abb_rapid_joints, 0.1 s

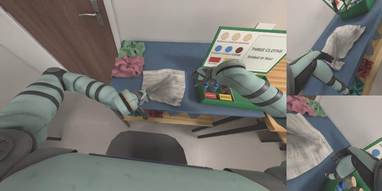R joints 37 63 -31 125 70 -92 78, 475 -239 908, 0 0 -100, 99 12 0, 34, tips 13 16 104, 18 63 105, 3 63 105. L joints 66 41 -79 139 63 -113 125, 340 39 873, 0 0 -100, -94 33 0, 81, tips 12 10 103, 17 -89 104, 3 -88 105. Torso joints 236. Base. Head 6 54. Camera 132 6 1341, 46 6 -88, 10 -99 -1
T_ROB_R: MoveAbsJ [37.0,63.3,-31.4,124.9,70.0,-91.7,77.8], vmax, fine, tool0;
T_ROB_R: g_MoveTo 34.0;
T_ROB_R: Set_thumb [12.9,16.3,104.5];
T_ROB_R: Set_index [17.9,62.6,105.3];
T_ROB_R: Set_middle [3.3,63.3,105.2];
T_ROB_L: MoveAbsJ [66.2,41.4,-78.7,138.9,62.9,-112.8,125.4], vmax, fine, tool0;
T_ROB_L: g_MoveTo 80.6;
T_ROB_L: Set_thumb [12.5,10.3,103.2];
T_ROB_L: Set_index [17.4,-89.0,103.9];
T_ROB_L: Set_middle [3.3,-87.8,105.3];
Set_torso [235.8];
Set_base [0.0,0.0,0.0];
Set_head [5.8,54.4];

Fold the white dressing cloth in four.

T_ROB_R: g_MoveTo 33.8;
T_ROB_R: Set_thumb [12.9,16.1,104.5];
T_ROB_R: Set_index [17.5,63.0,105.3];
T_ROB_R: Set_middle [3.3,63.0,105.3];
T_ROB_L: Set_thumb [12.6,9.8,103.4];
T_ROB_L: Set_index [17.1,-89.2,103.8];
T_ROB_L: Set_middle [3.1,-89.0,105.0];
Set_base [0.0,0.1,0.0];
